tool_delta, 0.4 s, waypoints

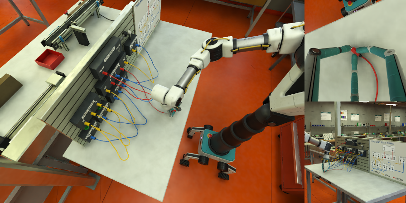R 155 883 429, 36 92 14, -86 39 -33, 13, tips 0 -20 200, 9 4 196, -9 3 196. Base. Camera 899, 2 87 49, 100 -2 0

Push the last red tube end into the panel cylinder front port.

R456488504519474449487t500500500i492499497m509499497 B500500500
